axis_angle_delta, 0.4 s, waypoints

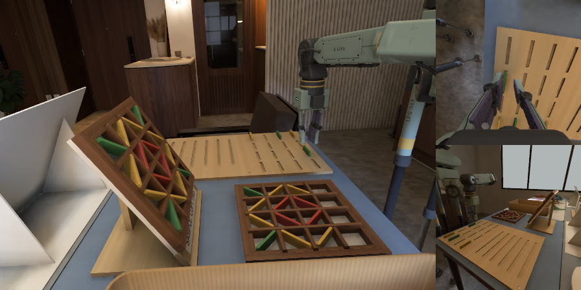R 513 -160 63, 0 0 -100, 98 -18 0, 21. Base. Camera 1001 452 354, -28 -88 -38, -94 33 -5

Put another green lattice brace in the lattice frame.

position: -1.3 -1.6 -1.7; rotation: -0.01 0.03 -1.00 7.5
base: 0.0 0.0 0.0
